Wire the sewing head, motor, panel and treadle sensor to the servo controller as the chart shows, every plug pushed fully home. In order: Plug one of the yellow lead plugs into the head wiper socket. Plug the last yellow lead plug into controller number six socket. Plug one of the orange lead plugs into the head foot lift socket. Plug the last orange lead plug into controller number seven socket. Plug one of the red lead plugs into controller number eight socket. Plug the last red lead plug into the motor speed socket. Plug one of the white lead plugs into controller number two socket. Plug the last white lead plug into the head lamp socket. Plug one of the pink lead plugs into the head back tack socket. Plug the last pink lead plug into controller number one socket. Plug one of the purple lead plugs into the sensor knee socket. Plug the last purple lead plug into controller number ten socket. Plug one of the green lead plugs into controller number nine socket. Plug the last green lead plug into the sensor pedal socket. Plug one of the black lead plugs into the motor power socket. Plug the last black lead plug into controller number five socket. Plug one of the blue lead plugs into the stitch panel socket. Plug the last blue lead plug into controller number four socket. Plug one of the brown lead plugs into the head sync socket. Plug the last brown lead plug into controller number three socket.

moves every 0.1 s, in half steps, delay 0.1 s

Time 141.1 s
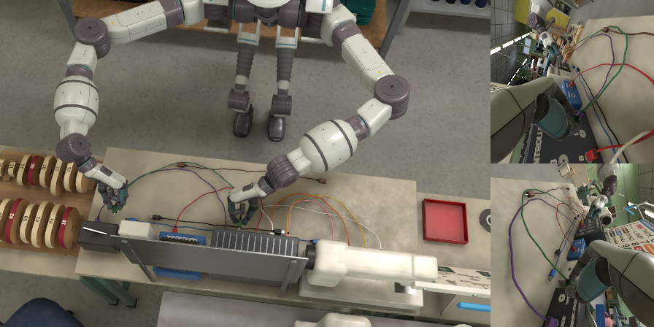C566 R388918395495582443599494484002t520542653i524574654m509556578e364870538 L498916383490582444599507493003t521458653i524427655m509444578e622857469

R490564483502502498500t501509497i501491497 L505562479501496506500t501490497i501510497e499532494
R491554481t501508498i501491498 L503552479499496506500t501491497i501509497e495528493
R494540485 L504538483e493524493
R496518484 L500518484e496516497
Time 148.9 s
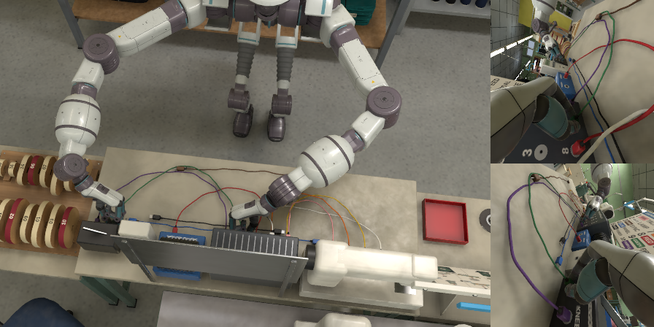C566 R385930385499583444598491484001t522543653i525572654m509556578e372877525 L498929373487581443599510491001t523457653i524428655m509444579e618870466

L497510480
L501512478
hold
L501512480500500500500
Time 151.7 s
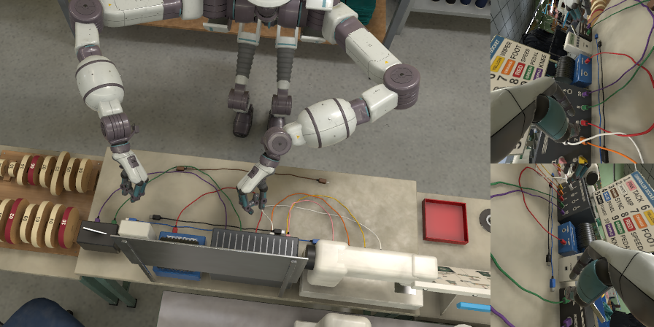C566 R403915404464583456568491428008t522538653i524578655m509554593e361856549 L513907391524582447583511554008t522462653i524422655m509446593e627847473

R533500490498540500500e517508457 L516492496500460498500
R533500488500538502500 L515492494500460500500
R533502488500538502500 L517492494500460500500
R534506485500540502500 L517496494502462498500e460482489
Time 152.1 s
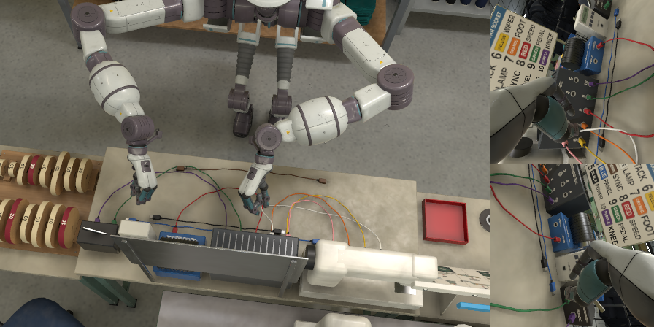C566 R409915402454582467546491412008t522538653i524578655m509554593e365857540 L516906390537582456565511575008t522462653i524422655m509446593e621846471

R534508485498540500500 L517498494502462498500
R532512484498540500500 L517498494500460498500
R532516484500540502500e547490429 L519502493500460498500
R534520479500538502500e555490424 L517506492502462498500
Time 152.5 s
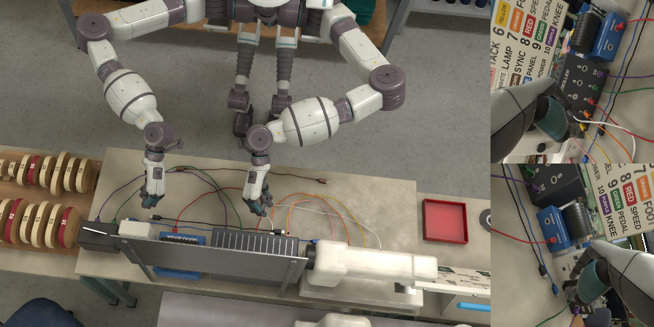C566 R416917399446582482516490402008t522538653i524578655m509554593e373855526 L521905389549582469539511591008t522462653i524422655m509446593e613843469

R533528477500538502500e559494424 L519510491502462498500
R531540474502536502500 L517516494502464498500
R527544474502532502500 L513518494502468498500
R519544477500524502500 L511522494502476498500e473506492
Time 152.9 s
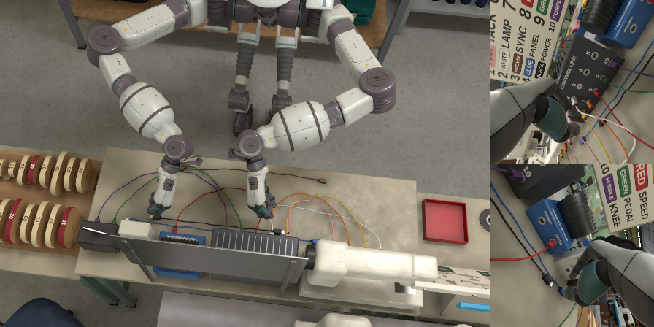C566 R422924395443582496492490401008t522538653i524578655m509554593e385856512 L526907388555582483514510598008t522462653i524422655m509446593e605845466

R512538482500514502500 L508518497500486498500
R505522491500506500500
L502502502500498500500
hold
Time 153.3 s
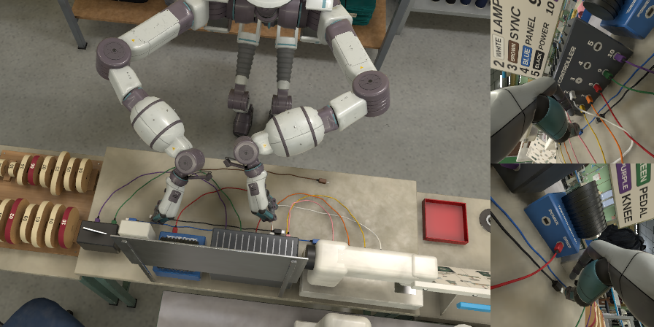C566 R424929393442582500485490402008t522538653i524578655m509554593e389858507 L527910388557581487508510599008t522462653i524422655m509446593e603845465

hold
hold
hold
hold
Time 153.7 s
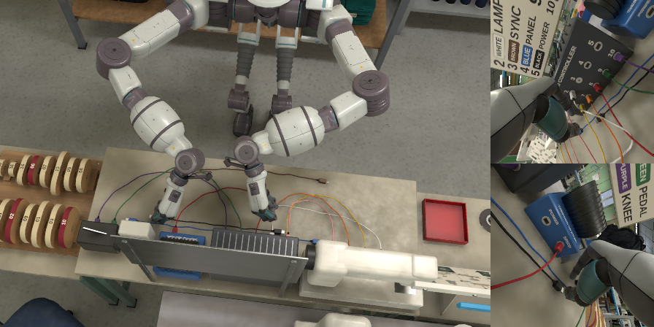C566 R424929393442582500485490402008t522538653i524578655m509554593e389858507 L527910388556582487508510599008t522462653i524422655m509446593e603845465

L500500502
L501498504
hold
hold
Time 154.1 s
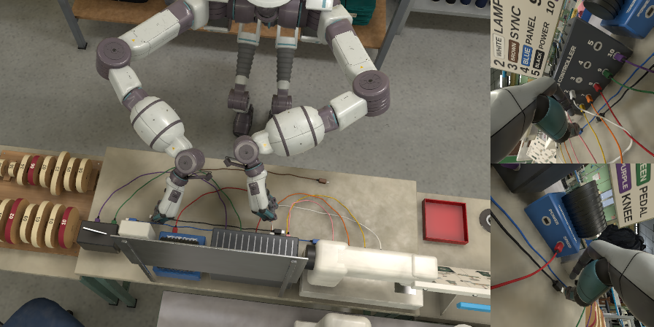C566 R424929393442582500485490402008t522538653i524578655m509554593e389858507 L527909389556582487508510599008t522462653i524422655m509446593e603845466

hold
R486510500500502500500
R476524499
R476540499500502500500
R488546500e501514496
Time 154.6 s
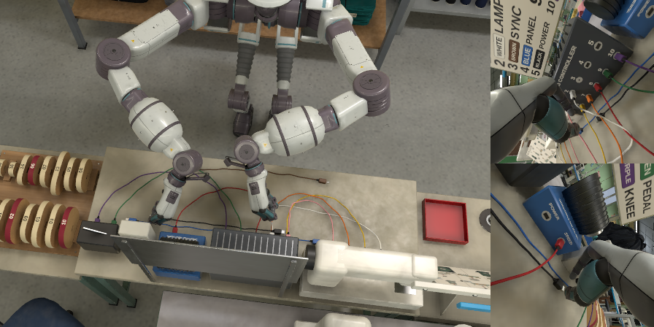C566 R420933393442582501484490402008t522538653i524578655m509554593e388861508 L527909389556582487508510599008t522462653i524422655m509446593e603845465

R504538499e509512489 L500500500
R518520498e512508486
R520510497
R516504498500500500500
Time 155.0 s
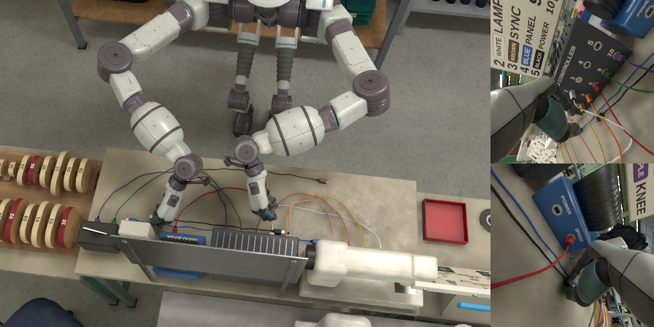C566 R422938392442582501484490402008t520538653i524578655m509554593e389862506 L527909389556582487508510599008t522462653i524422655m509446593e603845466

R510506499
Rt502499501
Rt503499501
Rt504499501
Rt504501501
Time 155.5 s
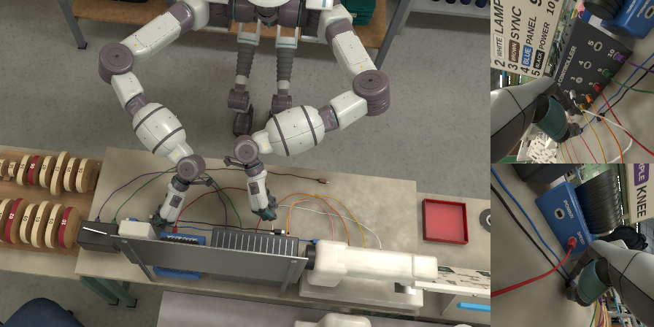C566 R423938392442581501484490402007t519538653i524578655m509554593e390863505 L527909389556582487508510599008t522462653i524422655m509446593e603845466

Rt503504500i500496500
Rt503505500
R500504500t503506500i500496500
Ri500496500
Rt502503500i500498500
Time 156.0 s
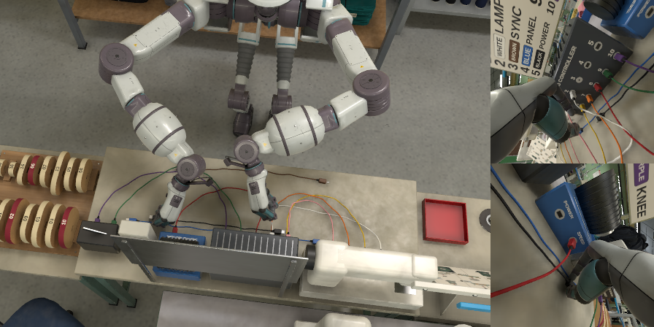C566 R424938392442581501484490402003t519541654i524575655m509554593e390863505 L527909389556582487508510599008t522462653i524422655m509446593e603845466

Rt503507498i501494498m500500498
Rt503511497i502490497m500499496
R500502500t503512497i502489497
R500494500m500500496
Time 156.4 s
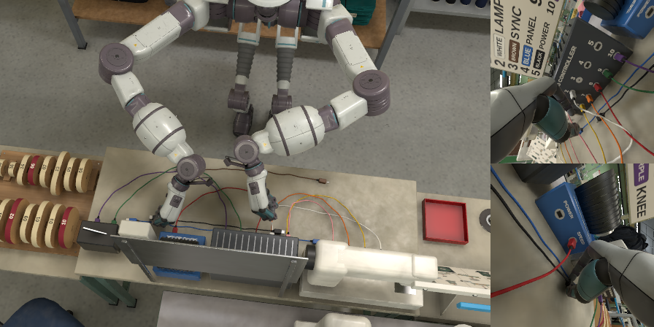C566 R424938392442581501484490402001t519543653i524574655m509554590e390863505 L527909389556582487508510599008t522462653i524422655m509446593e603845466

R502484500m500500496
R506468499t503509497i501491497m500500496
R510458499t502506498i500494498m500500496e504480499
R508468499t502505499i500495499m500500496e504482499
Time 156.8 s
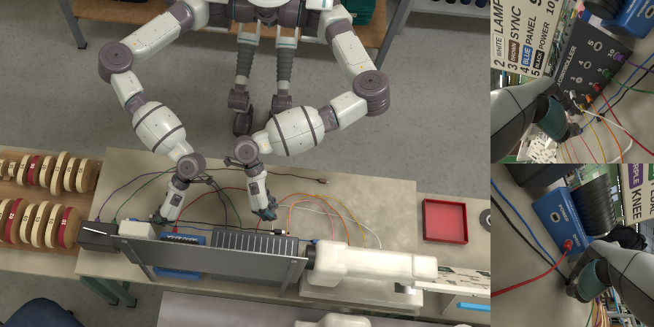C566 R425932392442582501484490402001t520542653i524574655m509554584e390860505 L527909389556582487508510599008t522462653i524422655m509446593e603845466

Rm500501498e506488497
hold
hold
hold
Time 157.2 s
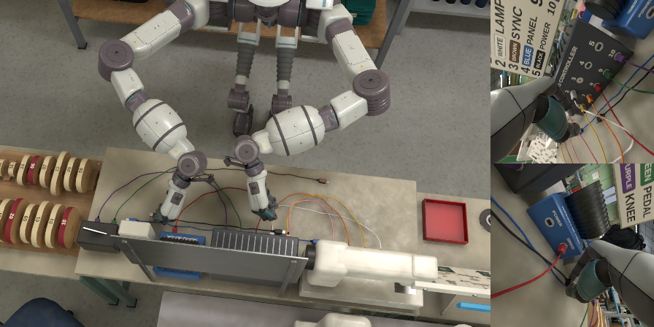C566 R425931392442582501484490402002t520542654i524574655m509555583e391859505 L527909389556582487508510599008t522462653i524422655m509446593e603845466

hold
R498496502
R492486515500498500500 L496500501
R482474533500494500500 L488502502
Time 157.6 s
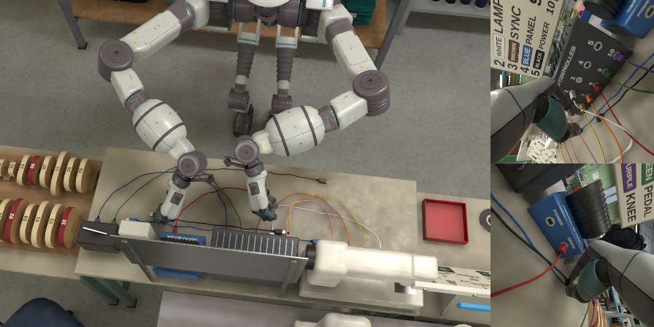C566 R425930393442581501484490402002t520542654i524574655m509555583e390858506 L527910389556582487508510599008t522462653i524422655m509446593e603845466

R468464547500488500500 L472506502
R451458557500482500500 L452508502
R439458558500476500500t501507498i501493498m500500501 L432514503
R433462555502472500500t501508498i501492498m500500499e425492605 L420516505e425512486
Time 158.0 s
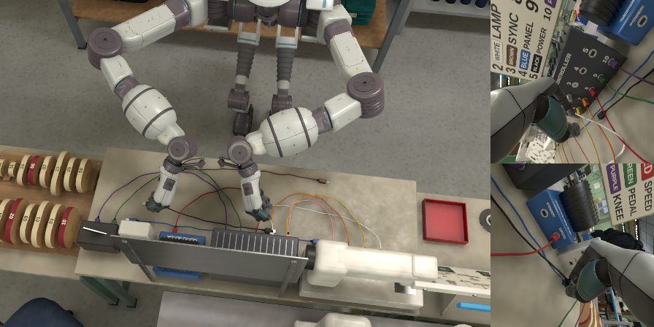C566 R414921405442581492499489401002t520542654i524574655m509555583e377856521 L516912389556582487508510599008t522462653i524422655m509446593e595847463

R430466550502470500500t501509497i501491497m500500498e433496606 L412520504e416510487
R429470546502470500500t501510497i501490497m500501497e439504605 L410520504e416512491
R431474541500472500500i502490497m500501497e445512602 L410520504e410516494
R432478537500472500500t502511497i502490497e454516597 L410520504e412516493
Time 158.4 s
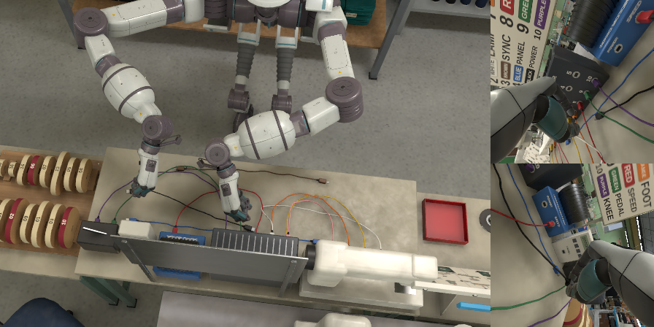C566 R402916413444581482517490402002t520543653i524574655m509556580e364857543 L500915390557581487508510599008t522462653i524422655m509446593e577850461

R434480533502472498500e461518590 L409520502e413520497
R433482531502472498500e467518587 L410522504e414524503
R437482526500474500500 L416520503e420524505
R445486523500476500500e479526567 L424518504e424522508
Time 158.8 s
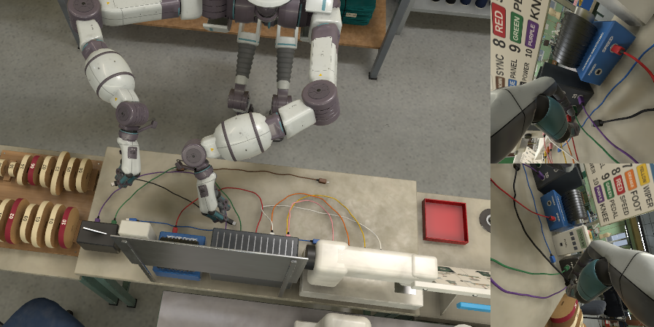C566 R389912419449581472536491407002t520543653i524574655m509556579e357860561 L481919390557581487508510599008t522462653i524422655m509446593e559854461

R456490518500482500500e484530548 L442514502e442516508
R470496514500488498500 L458510502e456512506
R485496506500494500500 L478504499e478502505
Rt502508498i501492498 Le492502501
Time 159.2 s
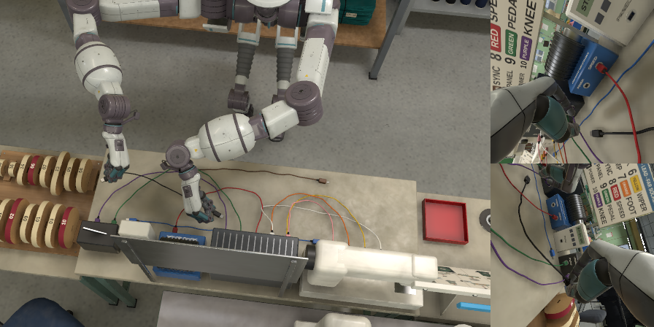C566 R382911422452581467545490411002t520543653i524574655m509556579e354864568 L471922390557581487508510599008t522462653i524422655m509446593e549857463

Rt501505499i500495499m500500501
Rm500499502
Rm500499503
R498500500i501494498m500499503
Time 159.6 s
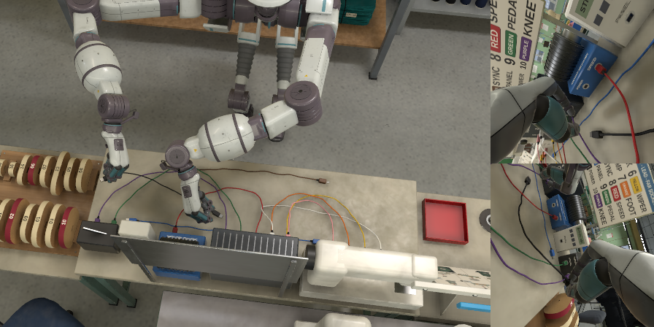C566 R382910421452581467545491411002t520542654i524574656m509555581e355864568 L472922390556581487508510599008t522462653i524422655m509446593e549857463

hold
hold
hold
hold
hold
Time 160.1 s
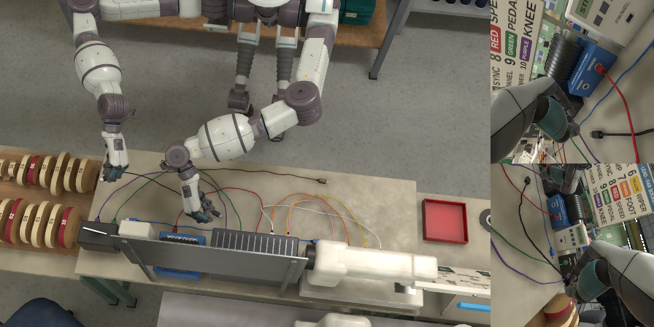C566 R382910421452581467545491411002t520542654i524574655m509555583e354864568 L472922390556581487508511599008t522462653i524422655m509446593e549857463

L504512512500512500500
L509524523500526500500
L514530530500534500500
L514530530500536500500e569494491
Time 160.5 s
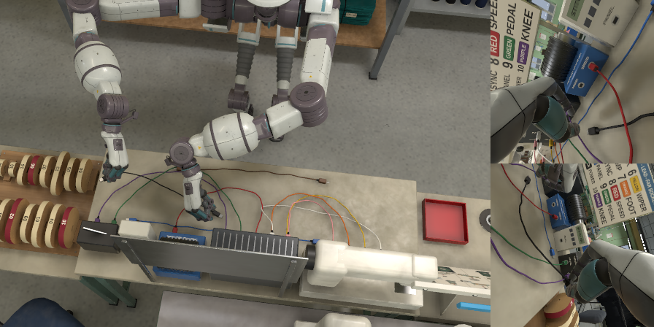C566 R382910421452581467545491411002t520542654i524574655m509555583e354864568 L473926394554581478523511597008t522462653i524421655m509446593e558857461

L511534525500536502500e561498492
L509538519502532502500e556508493
L503538510502524500500e538514495
L503536504502516500500e524512497
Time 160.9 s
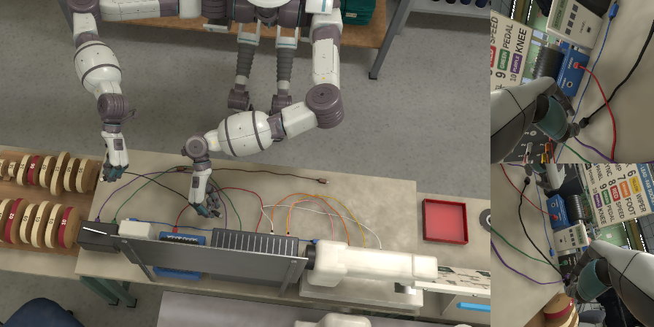C566 R382911422452581467545491411002t520542654i524574655m509555583e354865568 L474933398548581467544510589008t522462653i524421655m509446593e569858460

L500524500
L500522502
L500512500
hold
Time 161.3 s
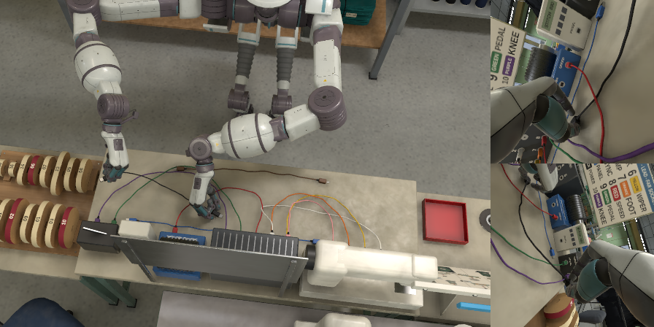C566 R382910421452581467545491411002t520542654i524574655m509555583e354865568 L474937398547581466547510588008t521462653i524421655m509446593e569859460

hold
Lt500497500i500502500
Lt500496500i500504500
hold
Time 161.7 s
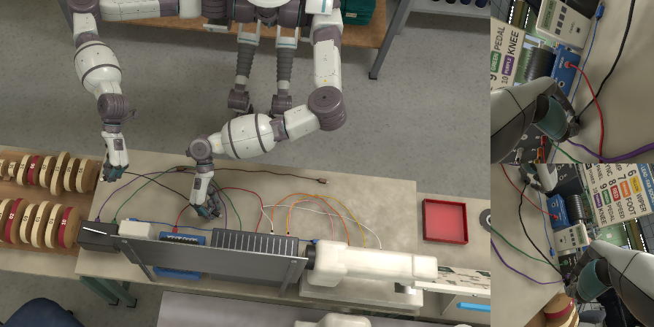C566 R382910421452581467545491411002t520542654i524574655m509555583e354865568 L474937398547582466547510588005t521460653i524423655m509446593e570859459

Lt501496500i500504500
Lt501500500i500499500
Lt501497499i500503499m500500499
Lt501494498i501507498m500501496
Li501506498
L498494500t501497499i501503499m500500496
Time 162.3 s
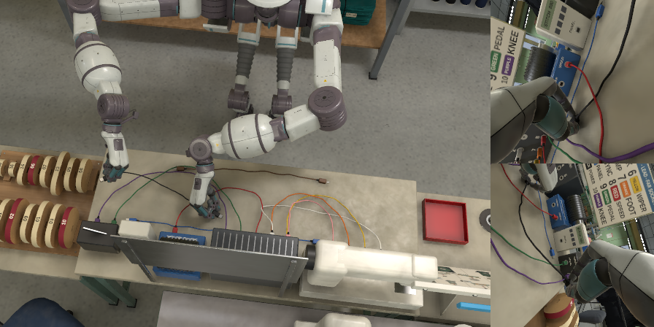C566 R382910421452581467545491411002t520542654i524574655m509555583e354865568 L474938398547581466547510588002t521458653i524426654m509446591e570859459

L498486500m500500496
L496474503m500500496
L493462505m500500497
L493462505
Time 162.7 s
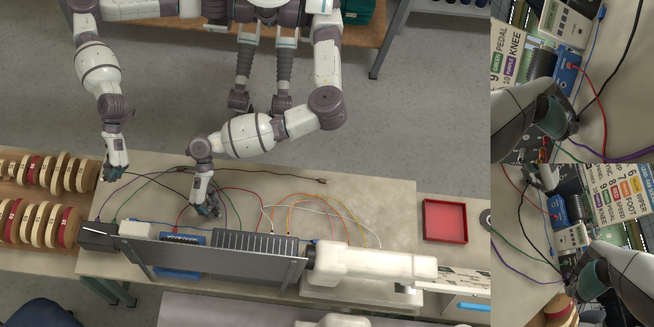C566 R382910421452581467545491411002t520542654i524574655m509555583e354865568 L474934398547581466547510588002t521458653i524425654m509446586e570857460

L494478503
hold
hold
hold
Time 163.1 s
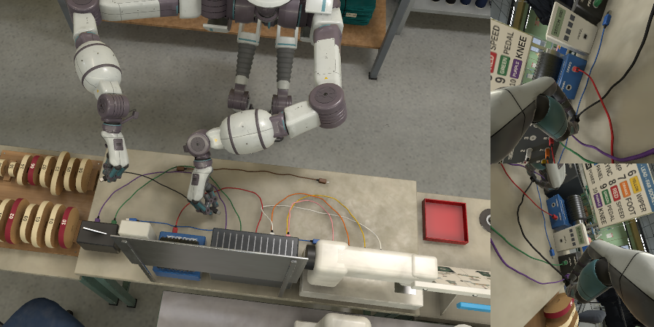C566 R382910421452581467545491411002t520542654i524574655m509555583e354865568 L473930398547582466547510588002t521458653i524425654m509446585e569856460

R508502503500496500500t502509498i501493498 L503476510498504500500t501495499i500505499m500499498e513476504
R519506506500494500500m500501499e498504502 L507452521498506500500m500499497e521462509
R534506510500490500500i501492498m500501498e500506502 L510420533500512500500t501494499i501506499m500500497e538448509
R548510510502486500500m500501497e500506500 L514414545502518500500m500500497e552450511
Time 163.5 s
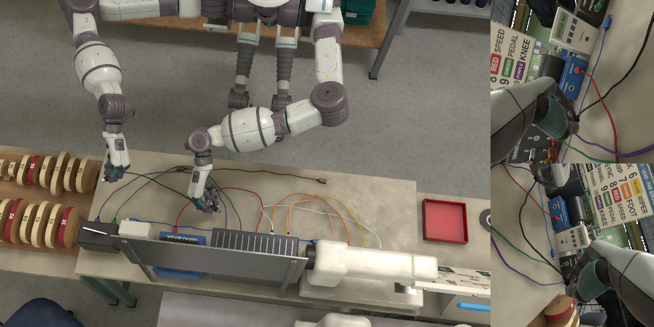C566 R386912422453581465549491413002t520542654i524574655m509555582e354865568 L474922402545581463551510585002t521458653i524426655m509445582e574850461

R569504505500478500500e501498496 L518400544500524502500t501493498i501507498m500499497e569440517
R585504505500472500500m500500498e503496490 L522408544500532502500t501492497i501508497e579446520
R593498504500468500500e504492485 L525424535502536500500t501490497i501510497
R595494498500466498500t502510497i501490497e505490479 L524446527502538500500t501489497i501511497
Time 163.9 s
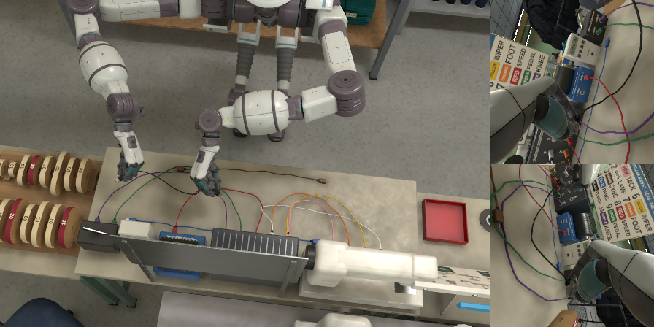C566 R400912423459581458562491422002t520542654i524574655m509556579e355864566 L477905410537581455565511575002t521458652i524426654m509444579e589839465

R594494494502466498500t502512496i502489496e508488471 L522470517502540502500t501487496i502512496
R591494490502466500500t502513496i502487496e511488462 L521478507502540502500i502513495
R593494486502466500500t502515496i502486496e514484456 L522486501502540502500t501486496i502514495
R592494482500466498500t502516495i502485495e516482454 L520486495500540502500t502486496m500500499
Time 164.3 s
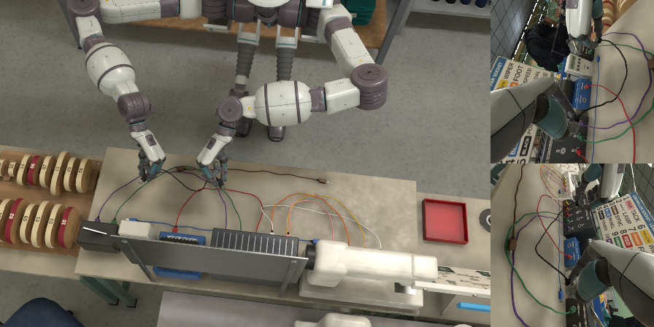C566 R420911421470581450579492439001t520543653i524574655m509556579e357861559 L481898413524581447584511554002t521457652i524427654m509444579e605839468

R591498474500464498500t503517495i503484494 L521492487500540502500
R588502464500464498500 L517492478502540502500
R586508450502466498500 L517496461502540502500
R585514438500468500500e541498410 L513498448502540502500
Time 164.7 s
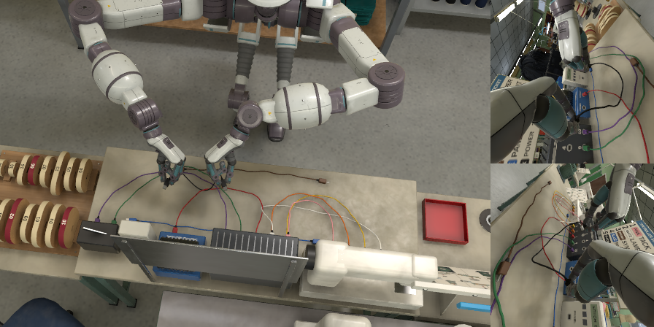C566 R439911415484581444591491460001t520543653i525573655m509556579e362860545 L484896410508582443595511528002t521457652i524427654m509444578e617842471

R579520427500468500500e546508405 L511502434502538502500
R572520420500470498500e551522400 L510504422500534502500
R555520416500476498500 L505508417500528502500
R540520418500482500500 L502512421500520502500e484542482
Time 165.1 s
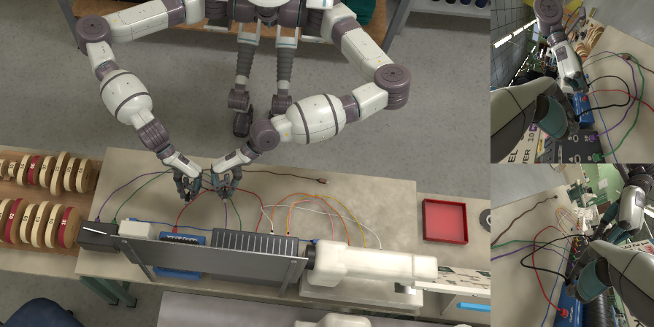C566 R455914400496582442598491481001t520543653i525573655m509556579e372863526 L486896397493582443599511503002t521457652i524427654m509444578e618847470

R523516432498490500500 L498512436500512502500e482536484
R512510454 L498508454500506502500e480524486
R503504479498498500500 L499502478e491516493
R499498494t504514496i502487496m500500499 L499500494e496506497
